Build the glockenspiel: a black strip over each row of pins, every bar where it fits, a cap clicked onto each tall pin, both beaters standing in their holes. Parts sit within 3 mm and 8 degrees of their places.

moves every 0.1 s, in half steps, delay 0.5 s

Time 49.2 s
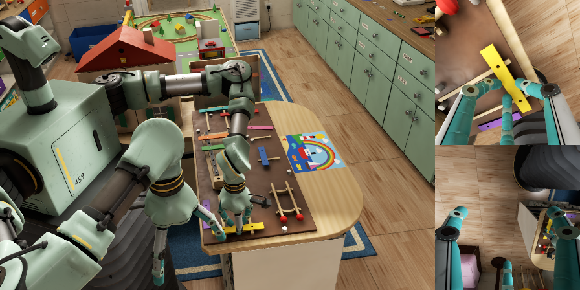C536 R472642364500600500535500594142t500418647i571541647m429541647e430602311 L500708433500600500511500401026t500524647i516490647m483490647e504623498

Li495505499m505504499
Li494505499m506505499
Lt500494498i494505496m507505496
Lt500492497i493506495m507506495
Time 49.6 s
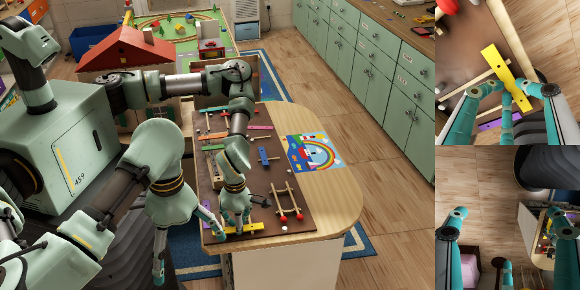C536 R472642364500600500535500594142t500418647i571541647m429541647e430602311 L500708433500600500511500401019t500524647i511492647m488492647e504623498

Lt500491497i492506494m508506494
Lt500493498i492506495m508506495
Lt500492498i491507494m510507494
Lt500491497i490507493
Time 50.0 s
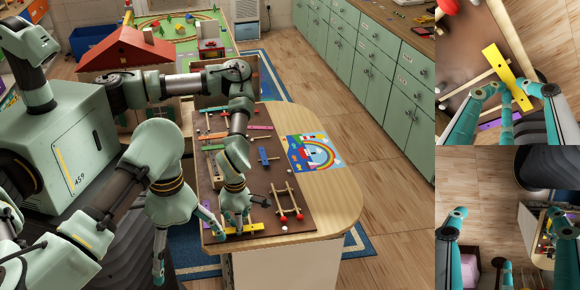C536 R472642364500600500535500594142t500418647i571541647m429541647e430602311 L500708433500600500511500401014t500525647i508494648m492494648e504623498

Li489508492m512508492
Lt500490496i488509492
Lt500489496i487509491m514509491
L499498502t500488495i486510490m515510490
L498478503i485511489m515510489
L497452510t500486494i484511488m516511488
L493420535i483511487m517511487
L489402567t500484493i482511487m518511487
L484408608t500483492i481512486m519512486
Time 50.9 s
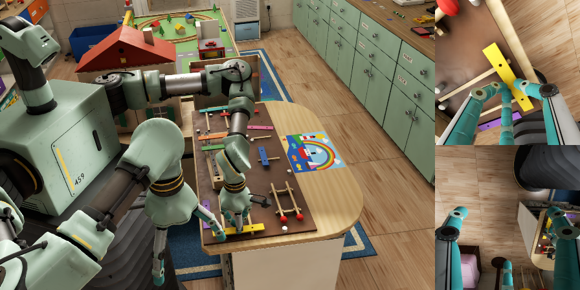C536 R472642364500600500535500594142t500418647i571541647m429541647e430602311 L500708433500600500511500401008t500521646i506495646m494495647e504623498

L480428639i480512485m520512485
L477456660499500502500t500481491i479513484m521513484
L477476669i478513483m521513483
L475490672t500480490i478514482m522514482
